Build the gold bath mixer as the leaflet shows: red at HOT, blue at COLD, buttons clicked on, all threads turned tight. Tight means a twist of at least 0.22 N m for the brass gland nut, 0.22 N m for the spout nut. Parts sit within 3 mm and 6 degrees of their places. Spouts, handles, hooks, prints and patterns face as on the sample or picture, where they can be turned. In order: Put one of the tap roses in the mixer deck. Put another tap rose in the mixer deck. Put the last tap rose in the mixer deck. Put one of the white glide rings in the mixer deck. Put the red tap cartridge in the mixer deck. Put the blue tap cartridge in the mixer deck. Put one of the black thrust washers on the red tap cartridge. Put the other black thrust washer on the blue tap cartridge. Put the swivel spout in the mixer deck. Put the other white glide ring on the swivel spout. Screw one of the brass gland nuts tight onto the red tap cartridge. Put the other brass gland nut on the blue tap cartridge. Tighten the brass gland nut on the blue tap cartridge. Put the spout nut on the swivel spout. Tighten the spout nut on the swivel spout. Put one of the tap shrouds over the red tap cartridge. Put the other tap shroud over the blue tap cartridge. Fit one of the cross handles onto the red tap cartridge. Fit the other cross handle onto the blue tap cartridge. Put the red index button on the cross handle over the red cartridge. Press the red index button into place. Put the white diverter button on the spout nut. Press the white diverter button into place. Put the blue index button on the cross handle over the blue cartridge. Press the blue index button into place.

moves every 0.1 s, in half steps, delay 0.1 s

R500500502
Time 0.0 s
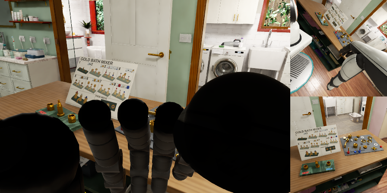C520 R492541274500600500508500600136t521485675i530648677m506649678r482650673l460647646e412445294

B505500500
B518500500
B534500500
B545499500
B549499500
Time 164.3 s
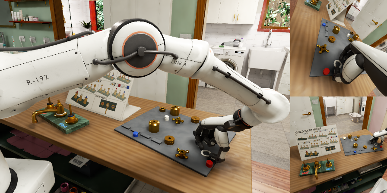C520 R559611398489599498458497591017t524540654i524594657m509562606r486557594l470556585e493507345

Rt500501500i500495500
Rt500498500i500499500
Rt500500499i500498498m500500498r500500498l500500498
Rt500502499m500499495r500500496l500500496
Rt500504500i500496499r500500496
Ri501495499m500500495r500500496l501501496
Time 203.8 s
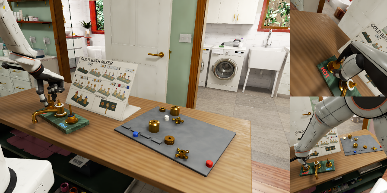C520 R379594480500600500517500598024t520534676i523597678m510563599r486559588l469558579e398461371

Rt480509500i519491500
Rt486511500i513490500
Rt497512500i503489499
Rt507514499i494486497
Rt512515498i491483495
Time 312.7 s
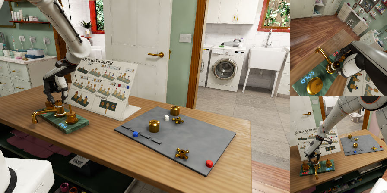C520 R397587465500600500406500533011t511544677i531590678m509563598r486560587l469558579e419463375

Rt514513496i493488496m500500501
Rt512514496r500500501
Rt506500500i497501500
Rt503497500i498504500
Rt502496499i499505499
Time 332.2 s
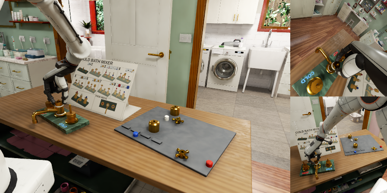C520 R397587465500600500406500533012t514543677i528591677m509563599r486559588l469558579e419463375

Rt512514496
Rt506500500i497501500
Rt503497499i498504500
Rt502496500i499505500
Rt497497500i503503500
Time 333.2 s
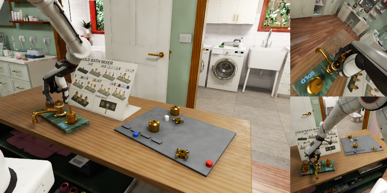C520 R397587464500600500406500533006t500547677i544587677m509563599r486559588l469558579e419463375

Rt508512499i493488497
Rt510512499i492488497
Rt511507500i494491498
Rt512506499i494492497
Rt513506498i493492496
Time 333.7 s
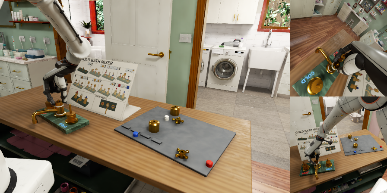C520 R397587464500600500406500533003t504550677i539584678m509563599r486559588l469558579e419463375

Rt514507497i492492495
Rt515509497i491492496
Rt515510497i491491496
Rt515512496i492489496
Rt513514496i494488496
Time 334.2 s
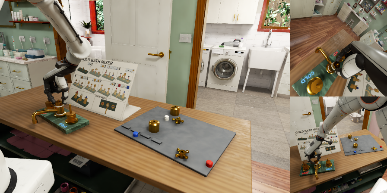C520 R397587465500600500406500533013t516542677i526591677m509563599r486559588l469558579e419463375

Rt510515496
Rt504499499i498502500
Rt502496499i499505500
Rt499496500i500504500
R500498498t491498500i507502500
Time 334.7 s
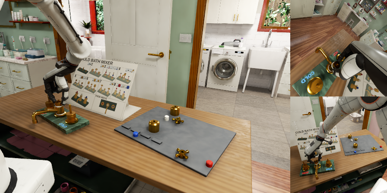C520 R397587464500600500406500533020t523538676i521596677m509563599r486559588l469558579e419463375

Rt483504500i516497500
Rt480510500i520491500
Rt486511500i514490500
Rt496511500i503490499
Rt506512499i495488497
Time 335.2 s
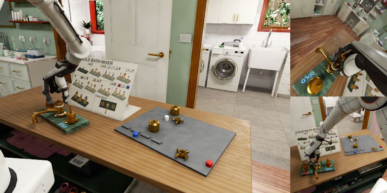C520 R397587464500600500406500533004t500549676i543585677m509563599r486559588l469558579e419463375

Rt510513499i492487497
Rt511507500i494491498
Rt512506499i494491497
Rt513506498i494492496
Rt513507498i492492496
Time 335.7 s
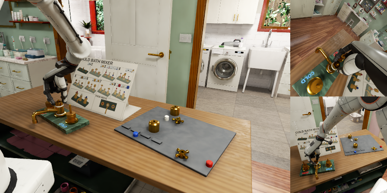C520 R397587465500600500406500533004t505549676i539585677m509563599r486559588l469558579e419463375

Rt514508498i491492496
Rt516509497i491491496
Rt516511496i492490496
Rt515513496i493488496
hold
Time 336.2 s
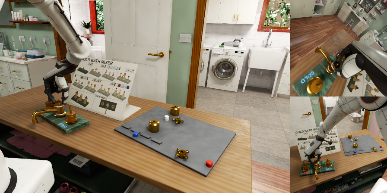C520 R397587465500600500406500533014t518542677i525591677m509563599r486559588l469558579e419463375

Rt505500500i497501500
Rt503497499i499504500
R499498496t502496499i499505499
Rt495497499i504503499
Rt486501500i513499500
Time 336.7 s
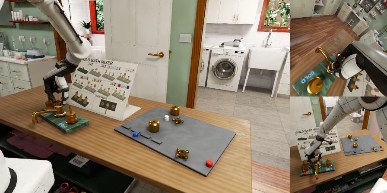C520 R397587464500600500406500533021t522538676i523597677m509563599r486559588l469558579e419463375

Rt480507500i519493500
Rt482511500i517489500
Rt491511500i507490500
Rt503512500i498489499
Rt510513499i493487497
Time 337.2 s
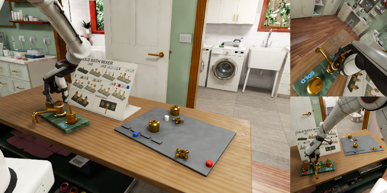C520 R397587465500600500406500533001t501551676i542584677m509563599r486559588l469558579e419463375

Rt512508500i493490497
Ri494491497
Rt512506499i493492497
Rt514507498i493492496
Rt515507497i492492495
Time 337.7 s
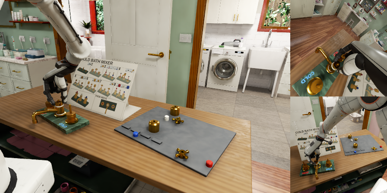C520 R397587465500600500406500533005t505548677i537586678m509563599r486559588l469558579e419463375

Rt516509497i491491496
Rt516510496i491490496
Rt515512496i492489496
Rt513514496i495488496
Rt507500500i496501500
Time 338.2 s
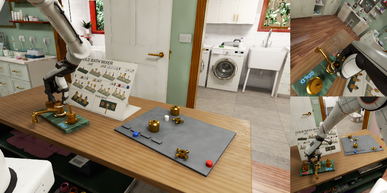C520 R397587465500600500406500533014t519542676i523591677m509563599r486559588l469558579e419463375

Rt504498500i498503500
Rt503496500i499505500
Rt499497500i502503500
Rt490500500i509501500
Rt482505500i517495500
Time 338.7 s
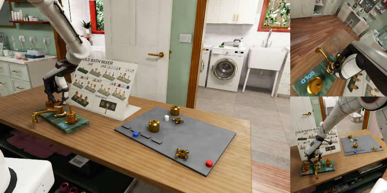C520 R397587464500600500406500533021t519538677i525596677m509563599r486559588l469558579e419463375

Rt480510500i518490500
Rt488511499i512490499
Rt499511499i502490498
Rt508512499i495488497
Rt510512499i492488497
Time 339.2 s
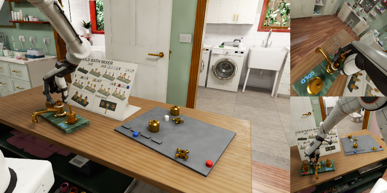C520 R397587465500600500406500533001t502551676i542583676m509563599r486559588l469558579e419463375

Rt511507500i494491498
Rt512507499i494492497
Rt513507499i493492497
Rt514507498i492492496
Rt515508497i491492496
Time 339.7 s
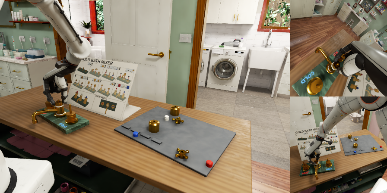C520 R397587465500600500406500533007t506547677i536587677m509563599r486559588l469558579e419463375

Rt517510497i491491496
Rt516512496i491490496
Rt514513496i493488496
Rt512515495
Rt505499499i498502500
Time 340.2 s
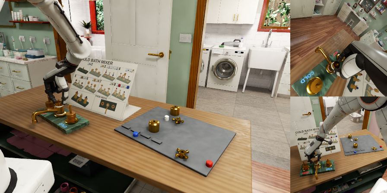C520 R397587465500600500406500533014t520542677i522591677m509563599r486559588l469558579e419463375

Rt503496500i499505500
Rt501496500i500505500
Rt494498500i506502500
R500500498t484503500i514498500
Rt479508500i519492500
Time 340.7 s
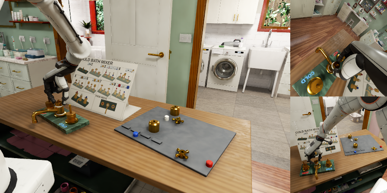C520 R397587464500600500406500533020t514538676i529596677m509563599r486559588l469558579e419463375

Rt483511500i515490500
Rt495511499i506490499
Rt505512499i497489498
Rt511513499i493487497
Rt512508500i494490497
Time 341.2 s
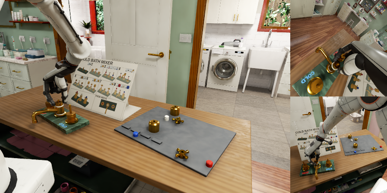C520 R397587464500600500406500533001t502551676i541583677m509563599r486559588l469558579e419463375

Rt512507500i494491497
Rt512507499i493492497
Rt514507498i492492496
Rt515508497i491492495
Rt516509497i491491496
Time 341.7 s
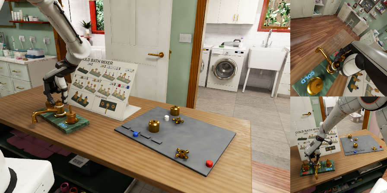C520 R397587464500600500406500533008t507546676i535588677m509563599r486559588l469558579e419463375

Rt516510496i491490496
Rt515512496i492488496
Rt513514496
Rt507500500i497501500
R501496496t505497500i499504500
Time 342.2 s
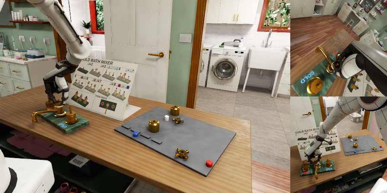C520 R397588465500600500406500533015t520541676i522592677m509563599r486559588l469558579e419463375

Rt503496500i499505500
Rt497497500i503503500
Rt488501500i511500500
Rt481506500i518494500
Rt481511500i518490500
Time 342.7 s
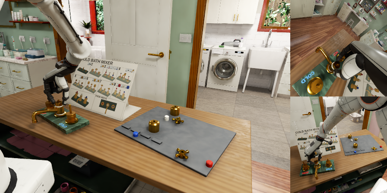C520 R397587464500600500406500533018t510540677i534594677m509563599r486559588l469558579e419463375

Rt490511499i510490499
Rt501511499i500489498
Rt509512499i494488497
Rt510512499i492488497
Rt511507500i493491498
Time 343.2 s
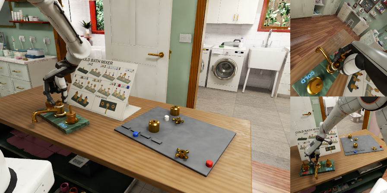C520 R397587464500600500406500533001t502551676i541583677m509563599r486559588l469558579e419463375

Rt512507499i494492497
Rt513507498i493492496
Rt515507498i492492496
Rt516508497i491492496
Rt516510497i491490496
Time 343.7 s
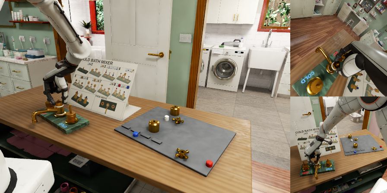C520 R397587465500600500406500533010t509545677i533589677m509563599r486559588l469558579e419463375

Rt516512496i492489496
Rt514513496i494488496
Rt512514496
Rt506498500i498503500
Rt504495500i498505500
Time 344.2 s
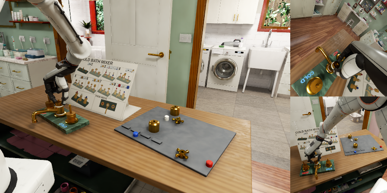C520 R397588465500600500406500533015t520541677i522592677m509563599r486559588l469558579e419463375

Rt501496500i500505500
Rt492499500i508502500
Rt483504500i516496500
Rt480509500i519491500
Rt485511499i513490499
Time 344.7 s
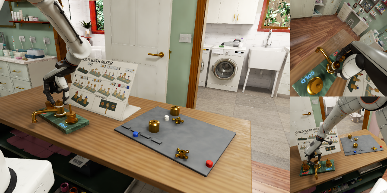C520 R397587464500600500406500533014t505542677i538592677m509563599r486559588l469558579e419463375

Rt496511499i503490499
Rt506512499i496489498
Rt511513499i493487497
Rt512507500i494491497
Ri494492497
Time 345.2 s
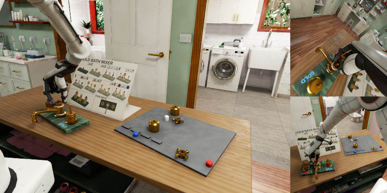C520 R397587465500600500406500533001t502552676i541583677m509563599r486559588l469558579e419463375

Rt513506499i493492497
Rt514506498i492492496
Rt516507498i491492496
Rt517508497i491492496
Rt517510497i491490496
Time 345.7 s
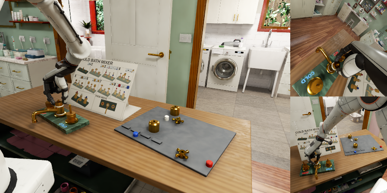C520 R397587464500600500406500533010t509545676i531589677m509563599r486559588l469558579e419463375

Rt516512496i492489496
Rt514513496
Rt509512497i499489497
Rt506505499i500496499
Rt505496500i499504500
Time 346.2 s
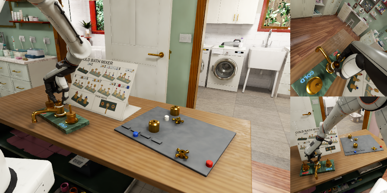C520 R397587465500600500406500533014t518542676i522592677m509563599r486559588l469558579e419463375

Rt505495500i499505500
hold
Rt499498500i500502500
Ri501501500
hold
Rt501500500i499500500m500500501
Rt500499501i499499501m499498506r500498505l500499502
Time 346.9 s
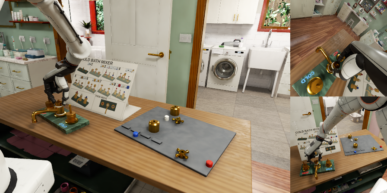C520 R397587465500600500406500533021t522537676i522597677m509563599r486559588l469558579e419463375

hold
Rt499496500i500502500r500498504l500500502
Rm500501502l501500502
R500494498i500502500r500500501
R500488498l501499501
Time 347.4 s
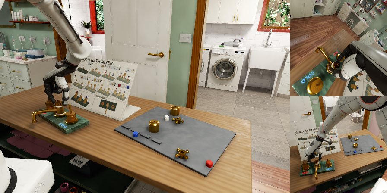C520 R397587464500600500406500533026t521533677i522599678m509562605r486557593l469557583e419463375

R500482498l500499501
R500480498
R500482498l501499501
R500486498l501499501
R500492498
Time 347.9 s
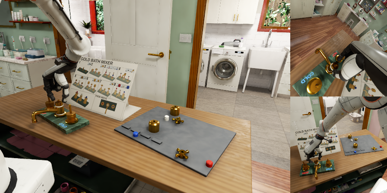C520 R397583465500600500406500533026t521533676i522600678m509562605r486557594l470556584e419462373

hold
hold
Rt500499501i500502501m500500501
Rt500489503i501514503m499501514
Rt500472502i502529502m498517546
Rt500460499i506538499m497557565
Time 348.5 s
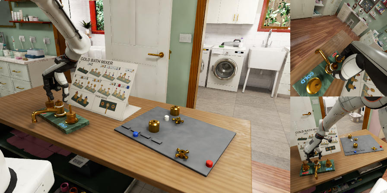C520 R397583465500600500406500533050t521520679i523617681m508564628r486557594l470556585e419462373

Rt500465496i506529497m500574552
Ri509517496m502562521
R502496498m503534502
hold
Ri501501500
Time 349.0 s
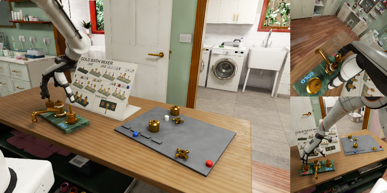C520 R397582465500600500406500533136t521485675i533649677m509648678r486557594l470556585e419461373

hold
hold
Rt500508501i500492501m500495500
R500500498t500514501i500488501m500490500
Rt500515501i500488500m500488500
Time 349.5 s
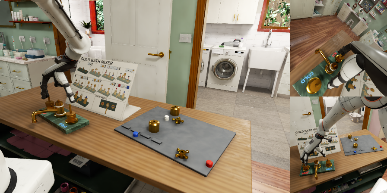C520 R397583465500600500406500533127t521493677i534640678m509644678r486557594l470556585e419462373

Rt500512500i500489500m500488500
Rt500512500i500488500m500488500
Rt500513500i500488500m500488500
Rt500513500i500488500m500488500
Rt500511500i500488500m500488500
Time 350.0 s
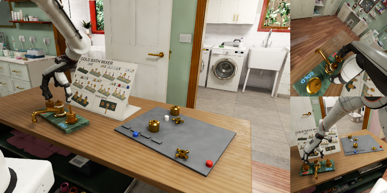C520 R397583465500600500406500533086t521514677i533620678m509623678r486557594l470556585e419462373

Rt500509500i500488500m500488500
Rt500509500i500488500m500488500
Rt500509500i500488500m500488500
Rt500509500i500495500m500489500
Rt500502500i500495500m500495500
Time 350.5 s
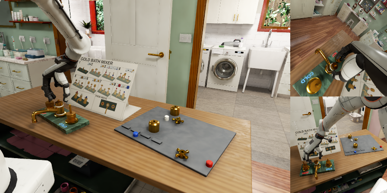C520 R397583465500600500406500533052t521529677i533602678m509603678r486557594l470556585e419462373

Rt500503500m500496500
Rt500501500i500499500m500499500
Rt500506499i500498499m500497499r500500498l500500498
Rt500501500i500499500m501500500r499500500l501500500
R500500498t500504500i500498500m500498500r500500499l501500500
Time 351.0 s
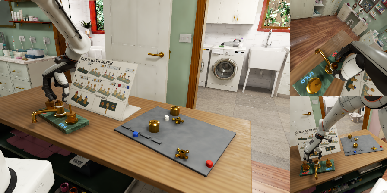C520 R397583465500600500406500533044t521534676i533599678m509599677r486557593l470556584e419462373

Rt500499500i500501500m500500501r500500501l500500501
R500500498i500501500
R500500498m500501500
hold
R500500498
R500500498
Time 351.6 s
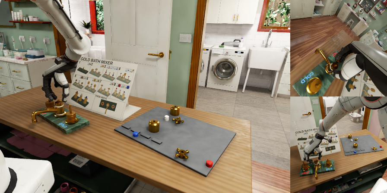C520 R397583465500600500406500533045t521533676i533600678m509600678r486557594l469556584e419462373

R500502498
hold
R500500498
R500500498
hold
R500500498
